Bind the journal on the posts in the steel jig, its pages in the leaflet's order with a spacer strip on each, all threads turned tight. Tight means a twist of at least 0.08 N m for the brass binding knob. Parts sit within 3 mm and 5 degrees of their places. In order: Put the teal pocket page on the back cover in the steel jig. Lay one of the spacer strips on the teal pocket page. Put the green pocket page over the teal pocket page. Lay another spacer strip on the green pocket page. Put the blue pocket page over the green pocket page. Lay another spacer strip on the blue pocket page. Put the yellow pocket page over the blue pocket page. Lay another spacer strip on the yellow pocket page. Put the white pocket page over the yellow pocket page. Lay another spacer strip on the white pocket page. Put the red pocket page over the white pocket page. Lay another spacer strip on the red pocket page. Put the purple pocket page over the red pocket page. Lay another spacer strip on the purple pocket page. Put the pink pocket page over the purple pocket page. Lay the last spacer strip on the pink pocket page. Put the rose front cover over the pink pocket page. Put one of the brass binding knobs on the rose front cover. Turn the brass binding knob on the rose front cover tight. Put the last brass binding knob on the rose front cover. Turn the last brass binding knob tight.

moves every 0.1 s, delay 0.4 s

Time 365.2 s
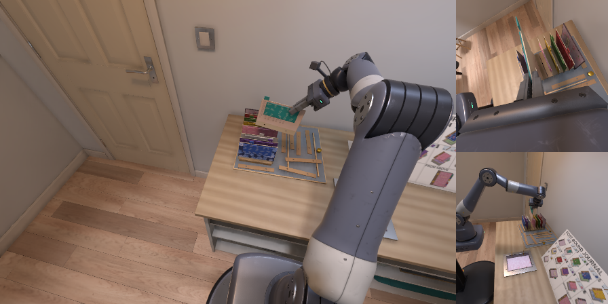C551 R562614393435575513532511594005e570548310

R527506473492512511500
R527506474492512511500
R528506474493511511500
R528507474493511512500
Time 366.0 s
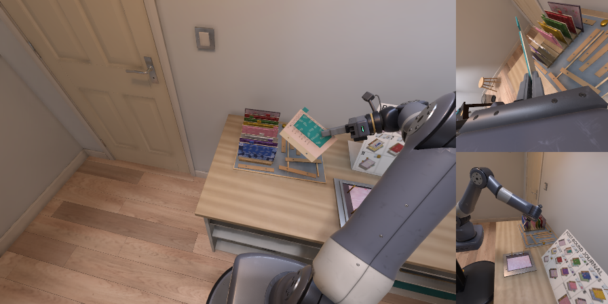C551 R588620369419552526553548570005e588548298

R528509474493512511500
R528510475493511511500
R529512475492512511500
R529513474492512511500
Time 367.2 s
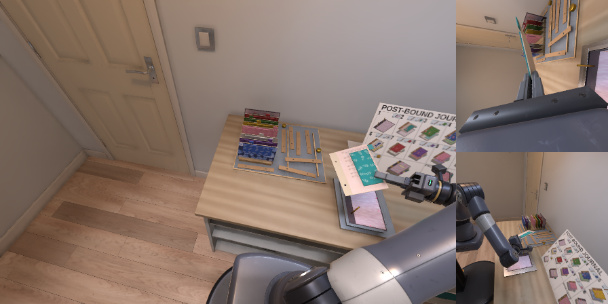C551 R625635338422525557542589519005e615561281

R517510486496507506500
R511507490498504504500
R505503495499502502500
hold
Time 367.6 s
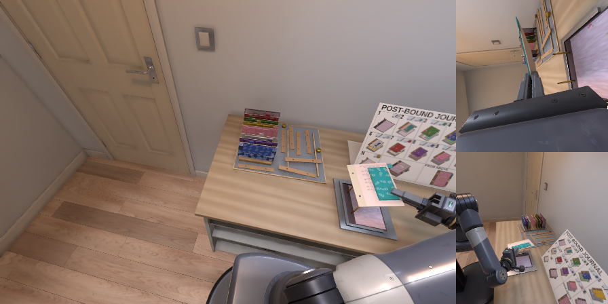C551 R639644326430519569526596500005e625572271

hold
hold
hold
R498500500
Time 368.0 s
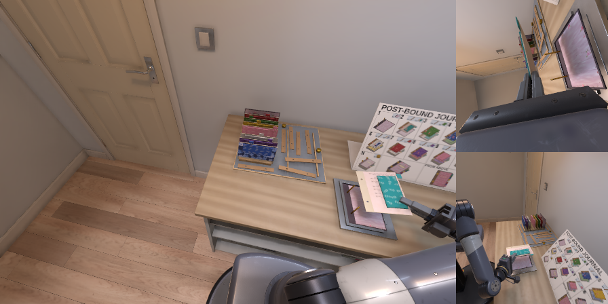C551 R644647323433517572521598496005e626574269

R497500501
hold
hold
hold
hold
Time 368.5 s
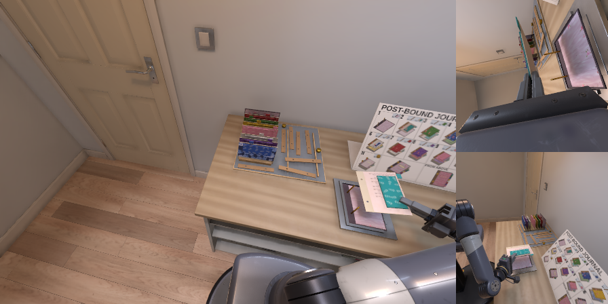C551 R643647323433517572521598496005e626574269

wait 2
R497506499500501500500
R496513497500502500500
R497516498
R498517499
R499514500
R499510500
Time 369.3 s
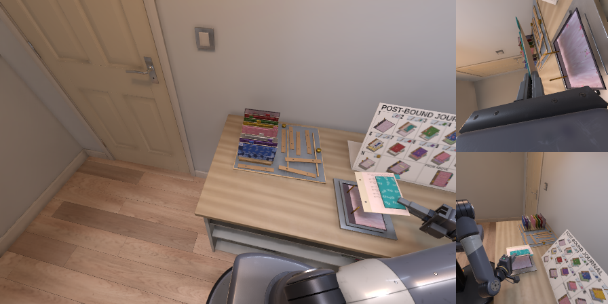C551 R643649323434518573521598495005e627574269

R499507500
R499506500
R499505500
R499505500
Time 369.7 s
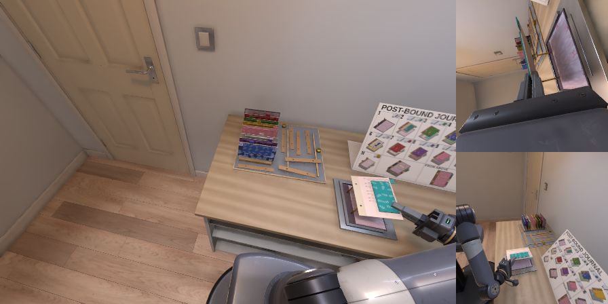C551 R642656323434517573521598495005e629579269

hold
hold
hold
R499512500500500498500
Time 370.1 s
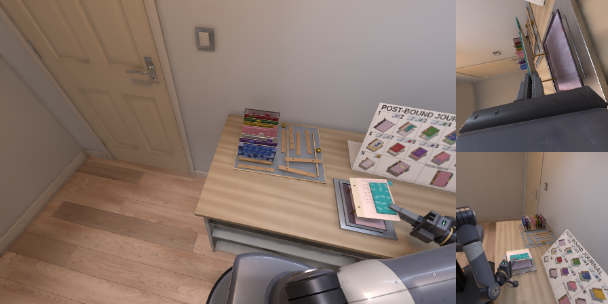C551 R642658323434518573521598495005e629581269

R499525500500500496500
R498526500499500496500
R498518500499500497500
R499510500
hold
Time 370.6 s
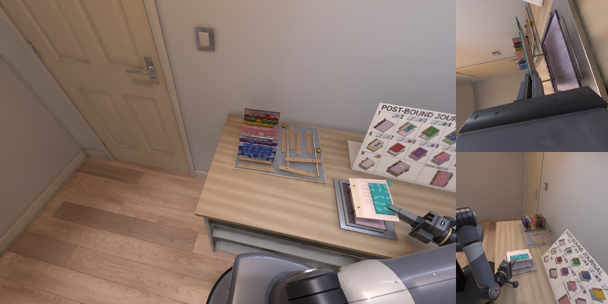C551 R642661323435518573522597495005e630583269

hold
hold
R499500499500500500523
hold
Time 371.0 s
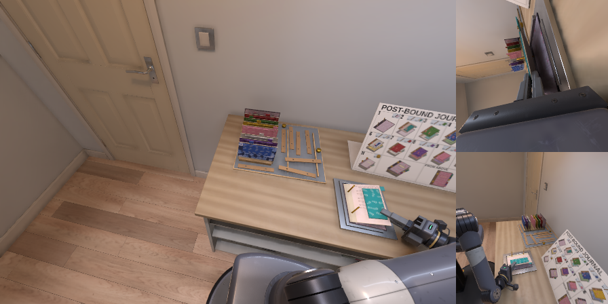C551 R642670323435521573526596495005e632588270

hold
hold
hold
hold
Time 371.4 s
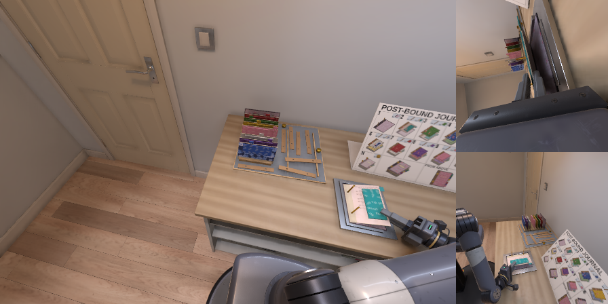C551 R642670323435522573526596494019e632588270

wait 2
R510498498
R521497495
R524497494
R522495495499501500508
R514486499495503499500
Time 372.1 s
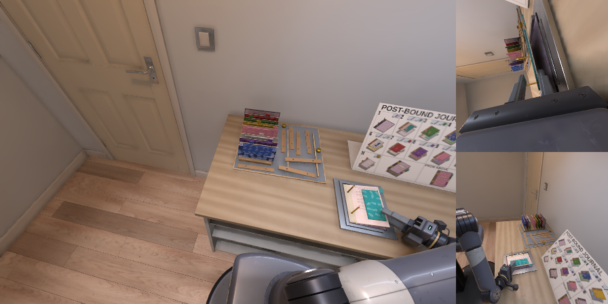C551 R642670323435522573526596494028e632589269

R504477504491506499500
R494470509488508498500
R487468512486509498500
R482471513485510498500
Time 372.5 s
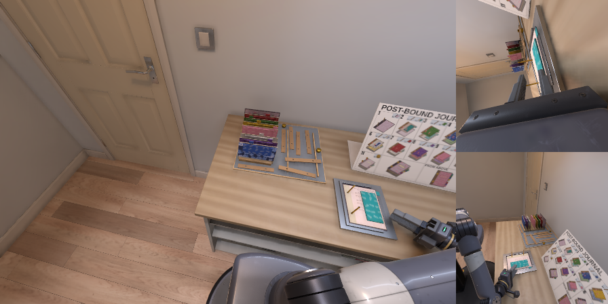C551 R652668320436523573526596492035e633590267

R479477514485510498500
R477485516486510498500
R475491518485509498500
R473496519485509498500
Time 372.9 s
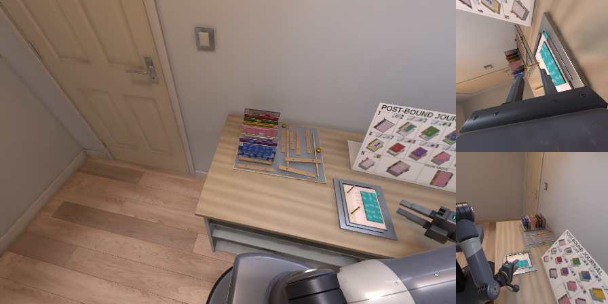C551 R651657324444536575526593474036e626574269

R471500521485510498500
R470503521485510498500
R470503520486509498500
R469503520486509499500
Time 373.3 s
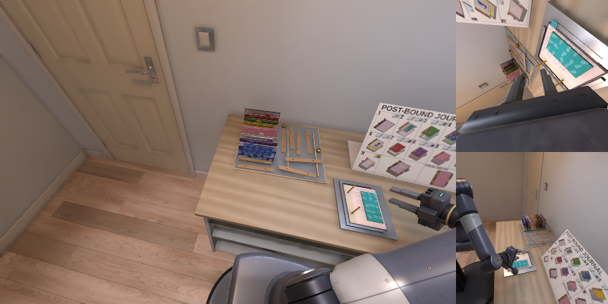C551 R639650332459557571522582447036e608551274

R469503520485510499500
R469503520485510498500
R469503520485510498500
R469503520485510498500
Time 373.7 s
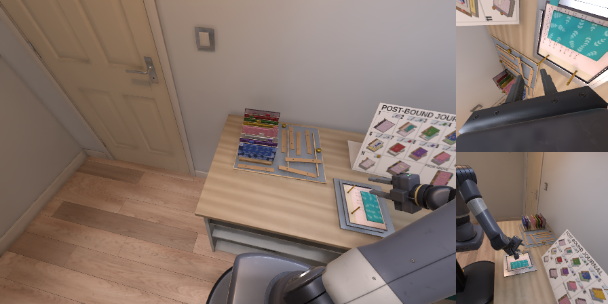C551 R626651341470573561515567427036e594542280

R470503520486510498500
R470503519486510499500
R469503519485510499500
R468505520485510499500
